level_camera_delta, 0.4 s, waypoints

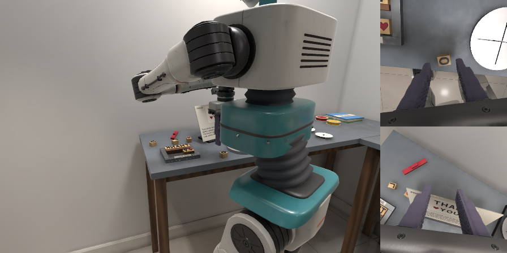R 101 105 1050, -35 88 33, 74 4 67, 46. L 134 302 792, 0 100 0, 84 1 54, 46. Base. Camera 1174, 0 29 96, 100 1 0

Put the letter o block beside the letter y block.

R500500500 L500548501501499500500 B500500500
